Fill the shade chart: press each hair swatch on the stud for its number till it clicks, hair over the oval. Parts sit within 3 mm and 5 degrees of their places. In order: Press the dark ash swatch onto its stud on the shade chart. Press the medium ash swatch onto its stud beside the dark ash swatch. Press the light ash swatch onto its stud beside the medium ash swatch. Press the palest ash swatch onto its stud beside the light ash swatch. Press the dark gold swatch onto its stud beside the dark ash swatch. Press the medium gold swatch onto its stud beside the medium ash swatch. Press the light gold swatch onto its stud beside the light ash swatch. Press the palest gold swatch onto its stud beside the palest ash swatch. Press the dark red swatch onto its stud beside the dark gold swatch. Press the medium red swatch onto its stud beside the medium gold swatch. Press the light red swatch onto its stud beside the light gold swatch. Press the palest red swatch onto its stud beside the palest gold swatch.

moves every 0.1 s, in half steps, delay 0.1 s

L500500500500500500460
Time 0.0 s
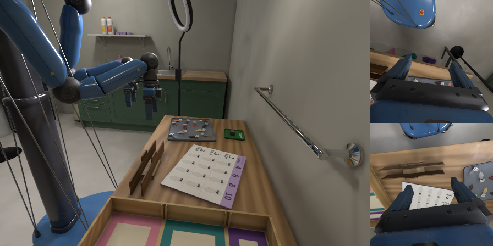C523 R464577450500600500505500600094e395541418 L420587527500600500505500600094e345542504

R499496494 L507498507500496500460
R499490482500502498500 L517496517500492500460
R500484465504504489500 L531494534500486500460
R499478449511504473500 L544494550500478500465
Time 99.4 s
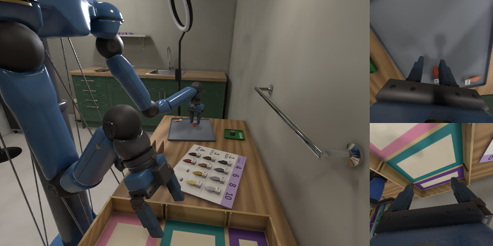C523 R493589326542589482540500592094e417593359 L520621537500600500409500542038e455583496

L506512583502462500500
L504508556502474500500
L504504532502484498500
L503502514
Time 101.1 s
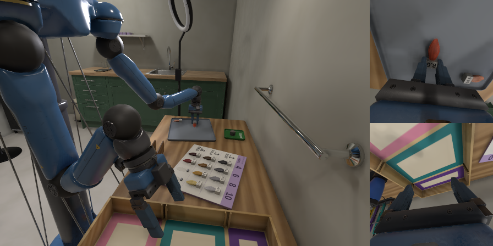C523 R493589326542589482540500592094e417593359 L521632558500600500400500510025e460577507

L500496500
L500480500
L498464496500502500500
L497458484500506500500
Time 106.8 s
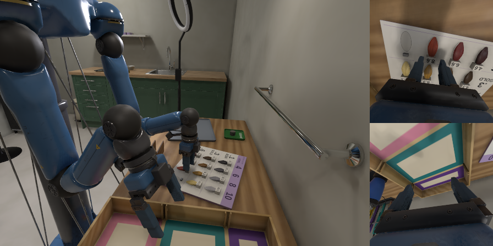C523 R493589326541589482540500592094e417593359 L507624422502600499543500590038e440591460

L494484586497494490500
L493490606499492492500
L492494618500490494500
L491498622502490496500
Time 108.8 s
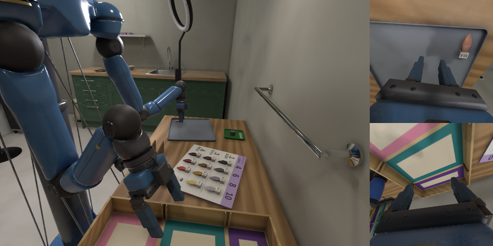C523 R493589326542589482540500592094e417593359 L497621548503600502513498599038e441589494

L496512584500494502500
L498510556500496500500
L500504532
L499502514
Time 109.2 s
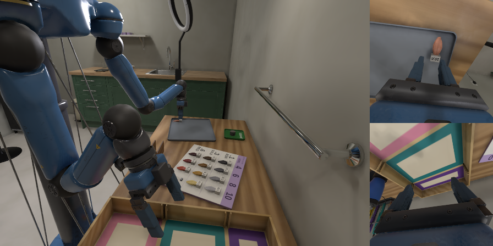C523 R493589326542589482540500592094e417593359 L495624566500600500508500600038e446583506

L500500504
hold
hold
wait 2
L500520498500498500500
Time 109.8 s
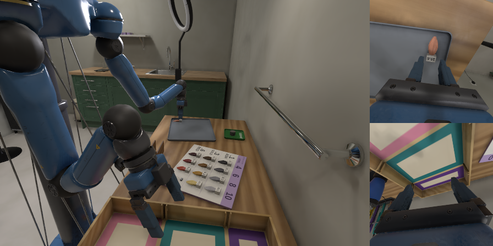C523 R493589326542589482540500592094e417593359 L495624568500600500508500600038e446583507

L498538498
L498536500
L500524500500500500474
L500512500
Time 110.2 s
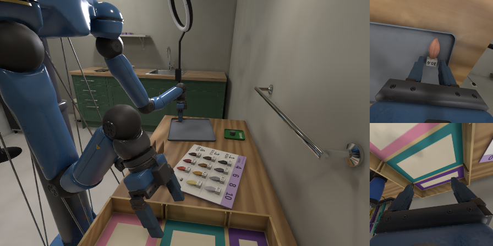C523 R493589326541589482540500592094e417593359 L495630568500600500507500600038e445583506

L500504500
hold
hold
hold
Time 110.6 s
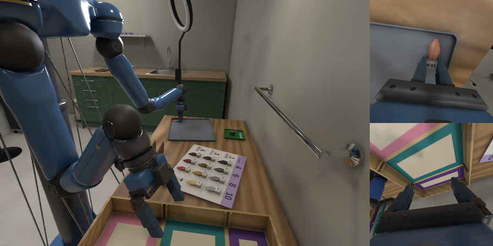C523 R493589326542589482540500592094e417593359 L495632568500600500507500600025e445583506

L500496500
L500480500
L500462498
L501456484
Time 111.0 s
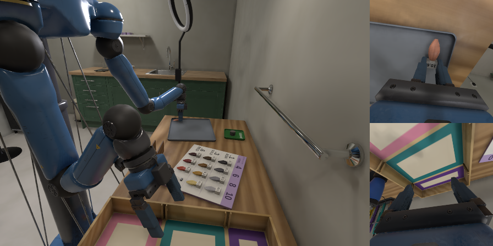C523 R493589326541589482540500592094e417593359 L495629568500600500507500600025e445583506

L500460466500502500500
L500470440502504498500
L502480416504506496500
L503488394506506494500
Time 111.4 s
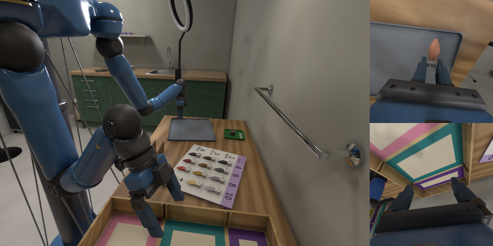C523 R493589326541589481540500592094e417593359 L496621558502600502509498600025e444585502

L502492380507508492500
L501498376505508492500
L503500376501508492500
L503502376498508494500
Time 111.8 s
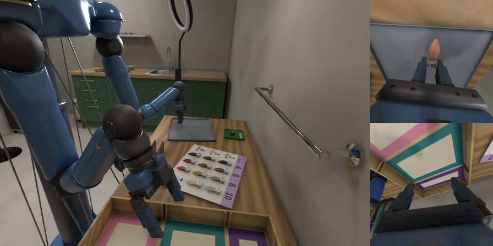C523 R493589326541589482540500592094e417593359 L496620532507600506514493599025e435592486

L503502376498508496500
L503502376496508498500
L503500376496510498500
L505500374496510498500
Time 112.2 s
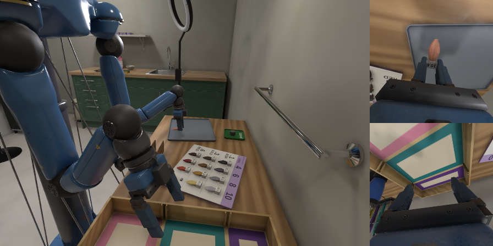C523 R493589326541589481540500592094e417593359 L497620505510599505520493598025e424594475

L505502374494508498500
L503502376492508499500
L503500376494508500500
L505500376494508500500
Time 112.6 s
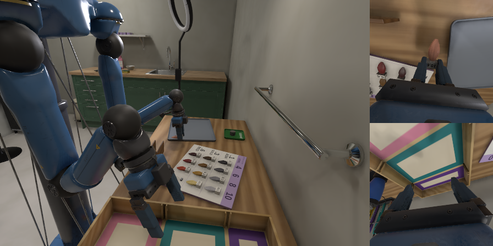C523 R493589326541589482540500592094e417593359 L497620477512599502526495596025e418595472

L505502374494510502500
L505502374494510502500
L505500374494508502500
L505502374496508504500
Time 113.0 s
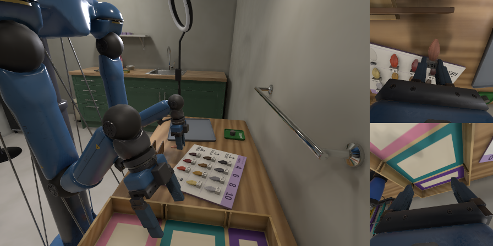C523 R493589326541589481540500592094e417593359 L498620450511599498533498594025e421595472

L505506374498508506500
L505508374498508506500
L505508376499508508500
L504508392501508508500
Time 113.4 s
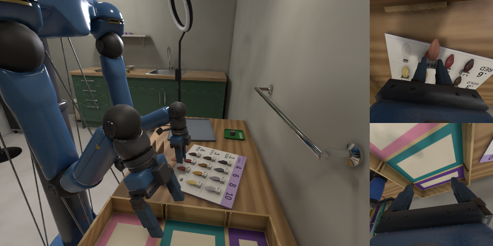C523 R493589326541589481540500592094e417593359 L499621423507600496538500592025e430593465

L504508414503506508500
L502506442502504506500
L502504466502502504500
L501502486
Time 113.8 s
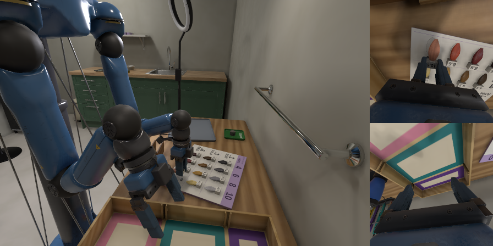C523 R493589326541589482540500592094e417593359 L499623407502600499542500591025e439590456

L500500496
hold
hold
L500514500
L500526500502502502500
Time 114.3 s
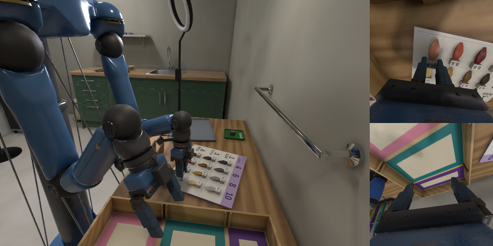C523 R493589326542589482540500592094e417593359 L499623406502600499542500591025e440590454

L500528502
L502522500
L500524500
L500528500
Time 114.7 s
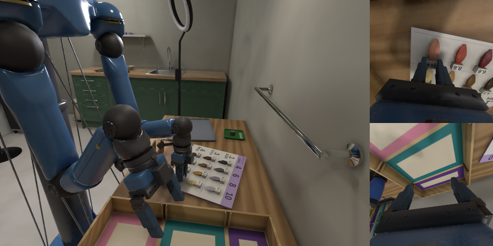C523 R493589326541589482540500592094e417593359 L499629406500600500543500590025e439590455

L500532500
L500538502
L500520502
L500500502
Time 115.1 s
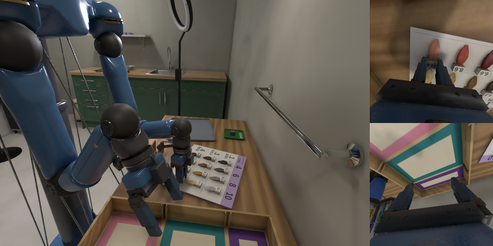C523 R492589326542589481540500592094e416593359 L499630406501600499543500590025e439590455

L500496502
hold
L500494500
hold
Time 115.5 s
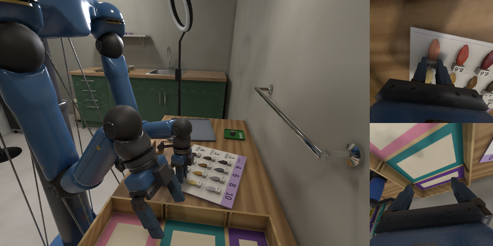C523 R493589326541589482540500592094e417593359 L499630406501600499543500590025e439591455

hold
L500496500500500502513
hold
hold
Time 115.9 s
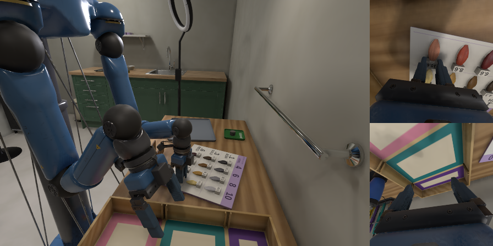C523 R493589326541589482540500592094e417593359 L499630406501600499543500590025e439590455

hold
hold
L500496500
hold
hold
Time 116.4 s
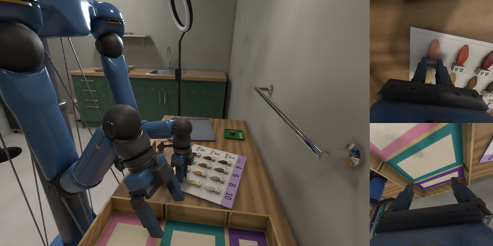C523 R493589326541589482540500592094e417593359 L499630406501600499543500590029e439590455

L498496500
L500482500
L498462500498500498500
L494444504493500489500
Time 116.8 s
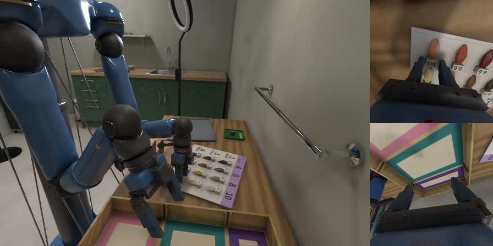C523 R493589326541589482540500592094e417593359 L499628406500600499543500590038e440590455

L485432507485500481512
L471424514480500475500
L458424521478500474522
L448430524479500479500
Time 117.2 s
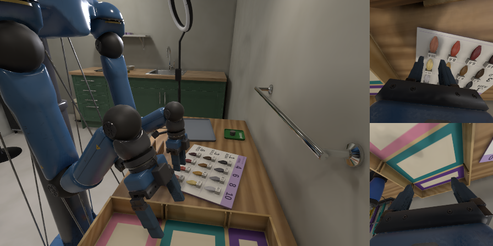C523 R493589326541589482540500592094e417593359 L496613407513599489543504590038e434592459

L446442524483500483500
L456462521489500489500
L469478516492500495500
L483490507
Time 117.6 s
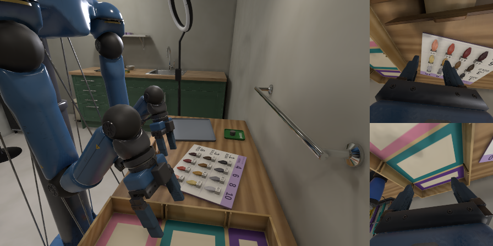C523 R493589326542589482540500592094e417593359 L486601412526594477544510589060e423594468

L496498502500500500500
hold
hold
hold
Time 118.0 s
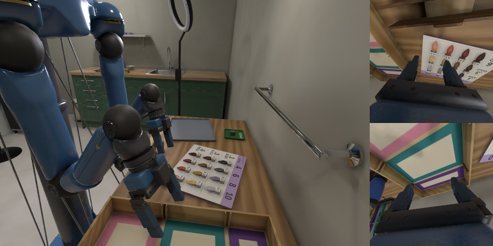C523 R493589326541589482540500592094e417593359 L484599413527593476544511589060e421594469

hold
hold
hold
hold
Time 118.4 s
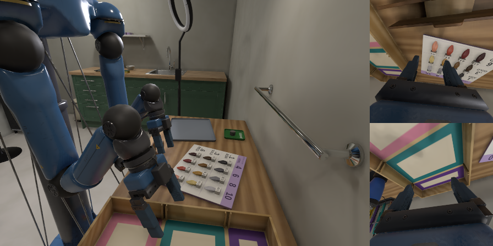C523 R493589326542589482540500592094e417593359 L484599413527593476544511589060e421594469

hold
hold
hold
hold
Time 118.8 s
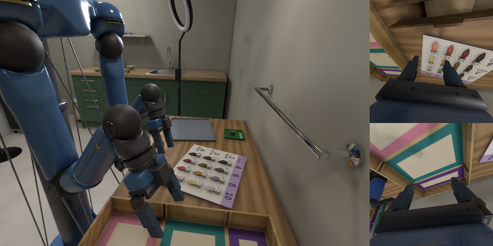C523 R493589326541589482540500592094e417593359 L484599413527593476544511589060e421594469

done
